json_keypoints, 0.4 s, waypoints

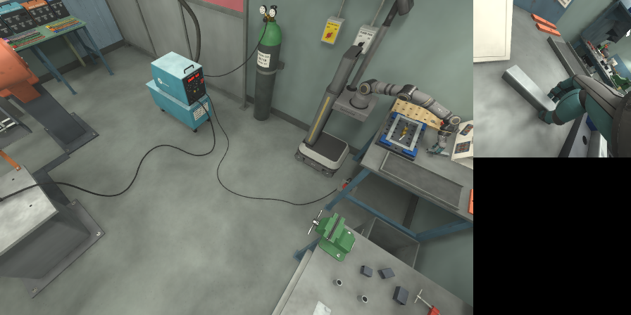R 635 -182 203, 0 0 -100, 33 -95 0, 26, tips 13 20 105, 18 59 105, 3 58 106. Base. Camera 91 -1647 1325, -36 43 -83, 78 62 -2
{"arm": {"points": [635.2, -182.0, 322.8, 627.7, -160.6, 202.7, 642.8, -204.4, 202.8], "thumb": [12.8, 19.6, 104.6], "index": [17.8, 58.8, 105.4], "middle": [3.4, 58.3, 105.8]}, "base": [0.0, 0.0, 0.000]}

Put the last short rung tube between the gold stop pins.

{"arm": {"points": [634.5, -182.5, 316.1, 630.8, -169.9, 196.1, 639.2, -195.1, 196.2], "thumb": [13.3, 32.8, 101.3], "index": [17.2, 48.5, 103.2], "middle": [3.4, 50.6, 104.2]}, "base": [-0.3, 0.7, 0.000]}
